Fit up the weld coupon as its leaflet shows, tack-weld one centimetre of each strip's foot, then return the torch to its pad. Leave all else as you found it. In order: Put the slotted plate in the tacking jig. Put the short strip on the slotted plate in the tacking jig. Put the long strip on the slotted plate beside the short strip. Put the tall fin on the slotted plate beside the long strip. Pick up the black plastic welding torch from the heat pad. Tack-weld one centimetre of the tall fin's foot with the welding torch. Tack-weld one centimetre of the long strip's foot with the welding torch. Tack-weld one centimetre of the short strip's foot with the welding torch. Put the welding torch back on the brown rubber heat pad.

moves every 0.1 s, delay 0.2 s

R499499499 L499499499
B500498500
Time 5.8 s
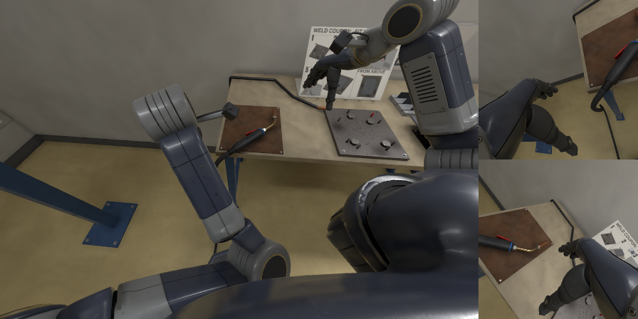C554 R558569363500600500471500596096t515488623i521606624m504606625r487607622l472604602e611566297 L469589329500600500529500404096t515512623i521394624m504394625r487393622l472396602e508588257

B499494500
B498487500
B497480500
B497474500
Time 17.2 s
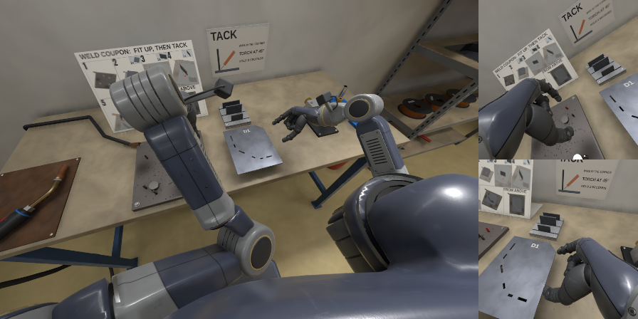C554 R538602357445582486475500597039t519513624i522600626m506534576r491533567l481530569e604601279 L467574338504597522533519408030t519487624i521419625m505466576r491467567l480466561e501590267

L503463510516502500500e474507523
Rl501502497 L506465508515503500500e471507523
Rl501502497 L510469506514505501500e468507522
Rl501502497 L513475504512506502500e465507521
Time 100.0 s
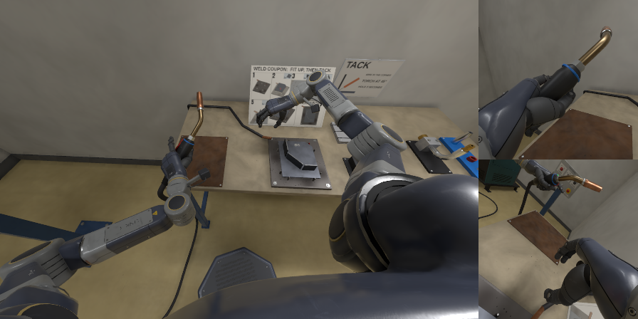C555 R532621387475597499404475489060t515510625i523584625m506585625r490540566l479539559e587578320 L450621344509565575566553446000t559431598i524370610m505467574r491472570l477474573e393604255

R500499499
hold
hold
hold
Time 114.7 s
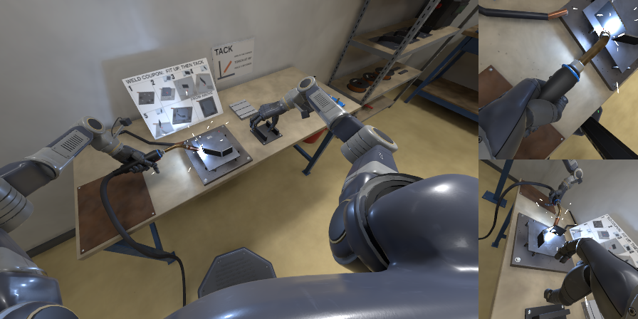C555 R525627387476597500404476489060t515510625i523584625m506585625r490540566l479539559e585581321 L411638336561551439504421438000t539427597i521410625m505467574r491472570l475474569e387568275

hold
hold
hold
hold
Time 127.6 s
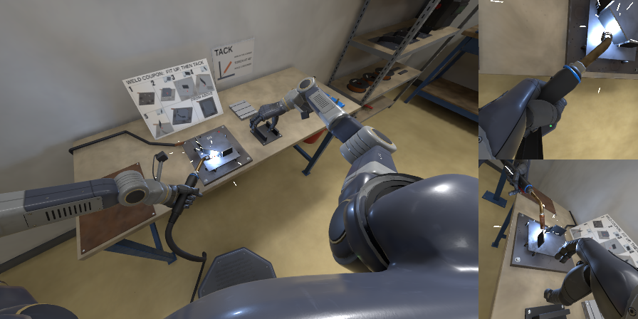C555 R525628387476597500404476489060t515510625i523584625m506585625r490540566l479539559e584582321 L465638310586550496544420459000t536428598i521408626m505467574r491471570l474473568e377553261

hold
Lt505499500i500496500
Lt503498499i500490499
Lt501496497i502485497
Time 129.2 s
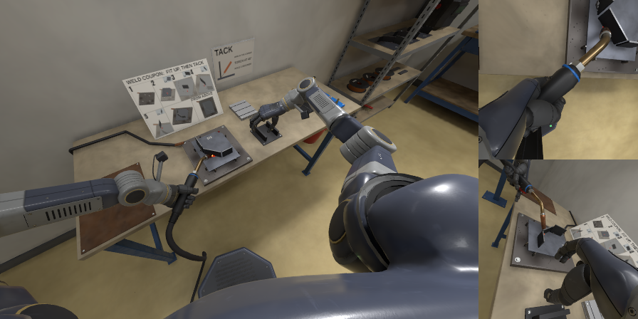C555 R525628387476597500404476489060t515510625i523584625m506585625r490540566l479539559e584582321 L465638310586550496544420459000t535426594i525369610m505466574r491471570l474473569e377553261

Lt498496497i501495495
Lt497494495
Lt497494494
hold
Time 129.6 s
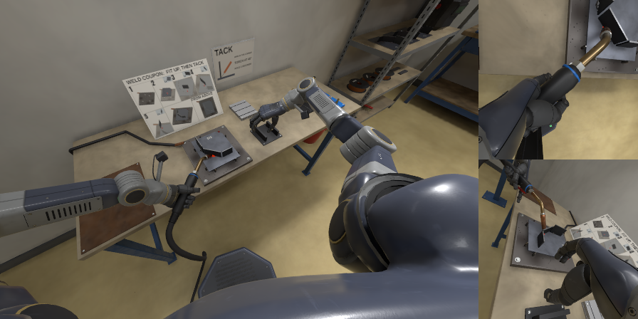C555 R525628387476597500404476489060t515510625i523584625m506585625r490540566l479539559e584582320 L465638310586550496544420459002t538431602i527361602m505466574r491471570l474473569e377553261

hold
L499493494
L498487489e497489492
L497481488e496484489
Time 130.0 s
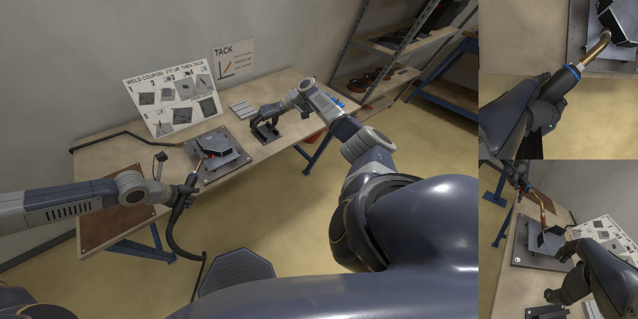C555 R525628387476597500404476489060t515510625i523584625m506585625r490540566l479539559e584582320 L465638310586550496544420459000t536428599i528360601m505466574r491471570l474473569e377553261

L497478489e497483489
L498480492e499485492
L499485495t504498499e500489495
L500491498t502496497e499493498
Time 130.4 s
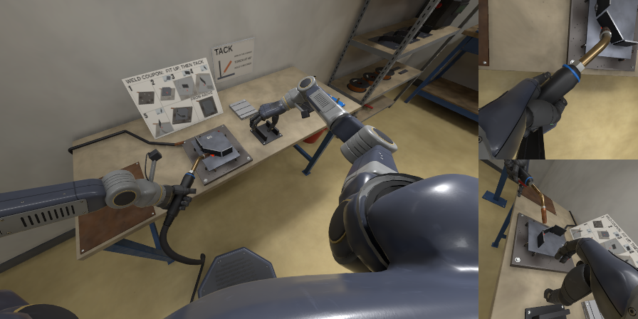C555 R525627387476597500404476488060t515510625i523584625m506585625r490540566l479539559e584581321 L464630306586550496544420459000t536428599i528360601m505466574r491471570l474473569e376547256

L500496498t499495494e499497500
Lt497495495e500499501
Le500497500
Lt498497496e500498502
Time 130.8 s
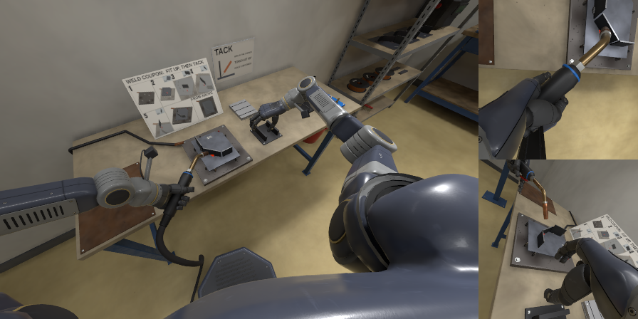C555 R525627387476597500404476489060t515510625i523584625m506585625r490540566l479539559e584581321 L464627305586550496544420459000t538428598i528360601m505466574r491471570l474473569e376545254

Le500497501
Le500497501
Le500498502
L500498499e500497502
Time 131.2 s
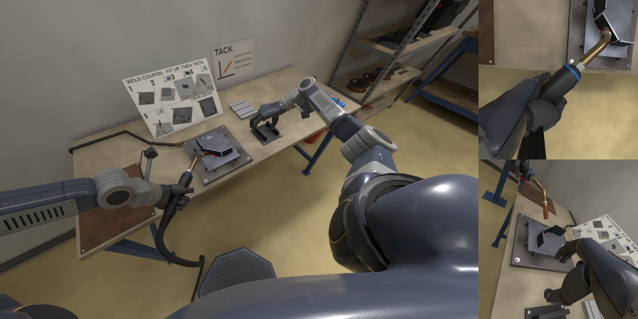C555 R525627387476597500404476488060t515510625i523584625m506585625r490540566l479539559e584582321 L464627305586550496544420459000t536427595i528360601m505466574r491471570l474473569e376545254

Le501498502
L500499499e501499503
Le500497501
Le500496501
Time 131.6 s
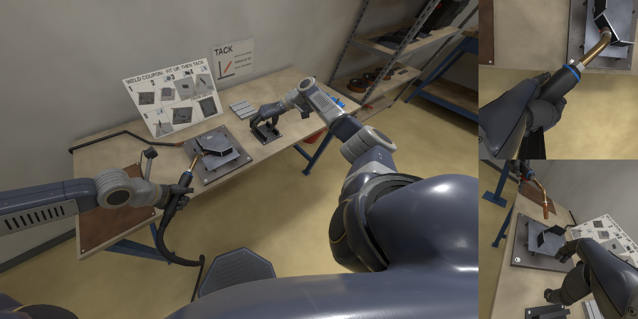C555 R525627387476597500404476489060t515510625i523584625m506585625r490540566l479539559e584582321 L464627305586550496544420459000t536426594i528360601m505466574r491471570l474473569e376545254

Le500497502
hold
B498498504
B493491514
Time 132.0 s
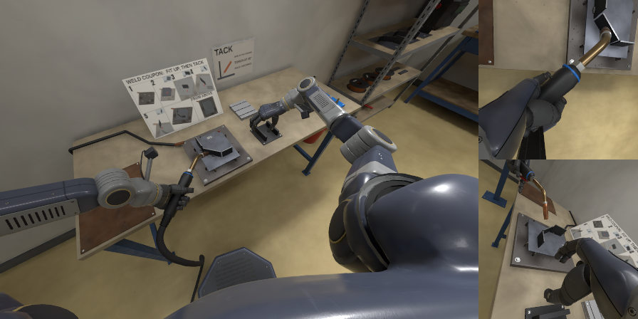C555 R525627387476597500404476489060t515510625i523584625m506585625r490540566l479539559e584582321 L464627305586550496544420459000t536426594i528360601m505466574r491471570l474473569e376545255

L501498498499499501500 B485481530
L503497497 B478472544
B472465556
B469459564
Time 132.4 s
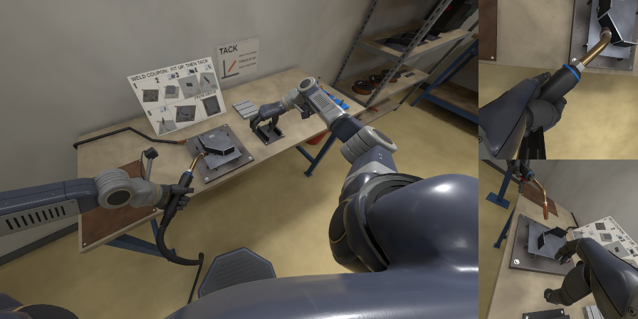C555 R526628386476597499404476489060t515510625i523584625m506585625r490540566l479539559e586582319 L465628305587550496544420459000t536426594i528360601m505466574r491471570l474473569e377545253

B467456568
B467457568
B469459565
B473464557
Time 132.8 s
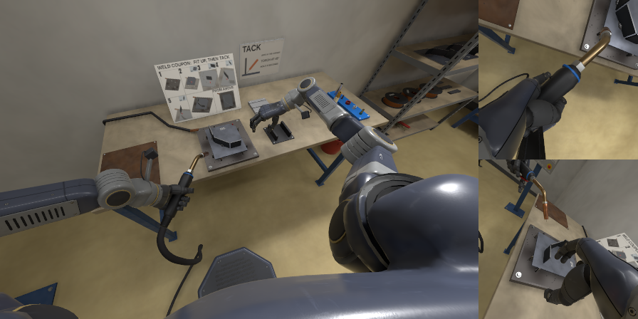C554 R525627387476597500404476488060t515510625i523584625m506585625r490540566l479539559e585582321 L464627305587550497544420459000t536426594i528360601m505466574r491471570l474473569e376545255

B478471547
B484479533
B491489518
hold
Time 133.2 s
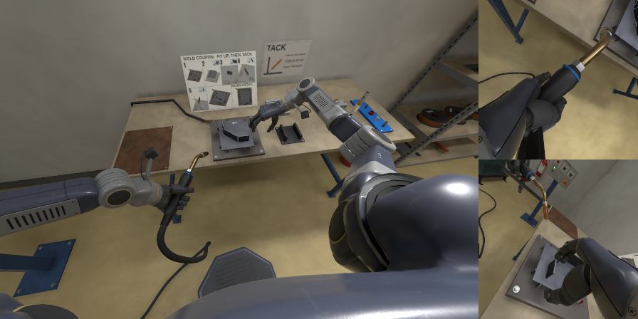C554 R524628387475597500404475489060t515510625i523584625m506585625r490540566l479539559e583582322 L464627306587550497544420459000t536426594i528360601m505466574r491471570l474473569e375545255

hold
hold
hold
hold
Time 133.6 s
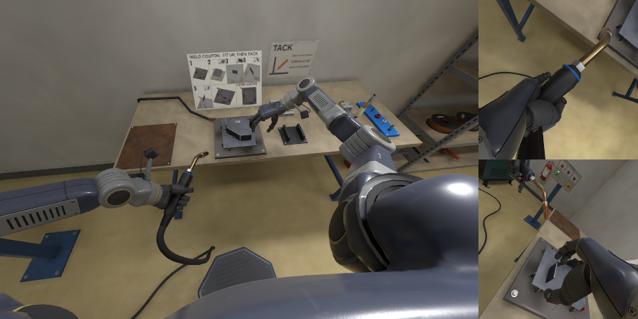C555 R524628387476597499404476488060t515510625i523584625m506585625r490540566l479539559e584582321 L464628306587550497544420459000t536426594i528360601m505466574r491471570l474473569e375545255

hold
hold
hold
hold
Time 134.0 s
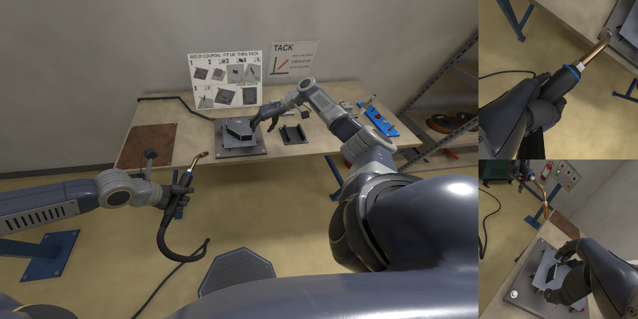C555 R525627387476597500404476488060t515510625i523584625m506585625r490540566l479539559e584582321 L464627305587550497544420459000t536426594i528360601m505466574r491471570l474473569e375545255

hold
hold
hold
hold
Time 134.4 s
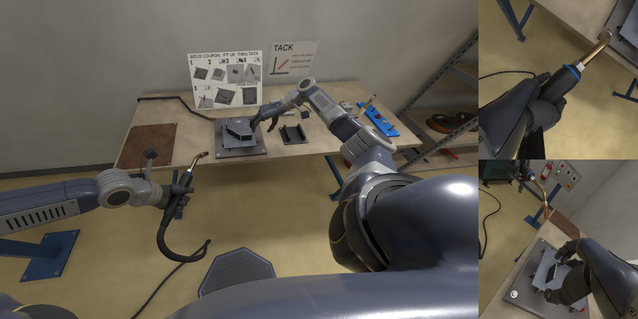C555 R525628387476597499404476489060t515510625i523584625m506585625r490540566l479539559e584582320 L464628305587550497544420459000t536426594i528360601m505466574r491471570l474473569e376545254

hold
hold
hold
hold
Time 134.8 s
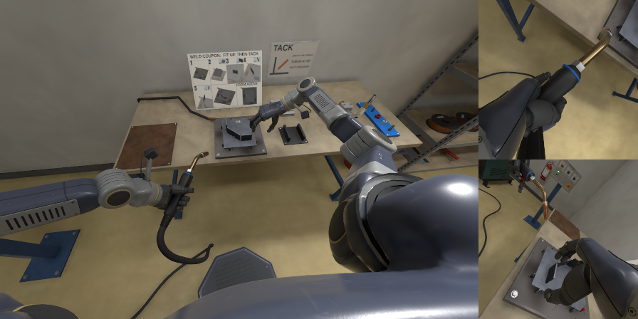C555 R525628387476597500404476489060t515510625i523584625m506585625r490540566l479539559e584582321 L464628305587550497544420459000t536426594i528360601m505466574r491471570l474473569e376545255

hold
hold
hold
hold
